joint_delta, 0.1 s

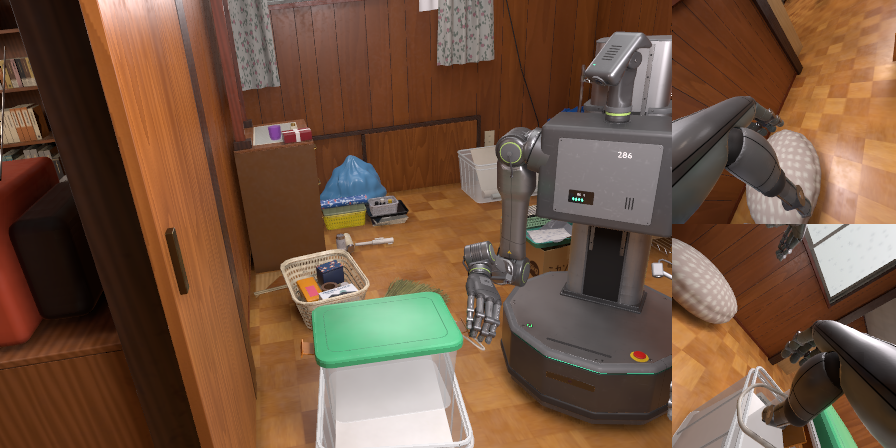R joints -2 -1 132 24 -65 -45, 556 -182 459, 61 -1 -80, 63 62 47, 83, tips 18 5 148, 25 106 149, 5 106 149, -15 107 145, -32 107 130. L joints 46 20 103 17 -110 16, 728 266 612, 0 0 -100, -100 0 0, 114, tips 18 13 147, 25 -124 148, 5 -125 149, -15 -125 145, -33 -123 122. Torso joints 311. Camera 1636 245 1311, -71 -58 -40, -60 80 -9

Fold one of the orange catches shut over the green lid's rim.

R484499504497545480501i500500500m500500500r500500500l499502499 L500500500499500500500
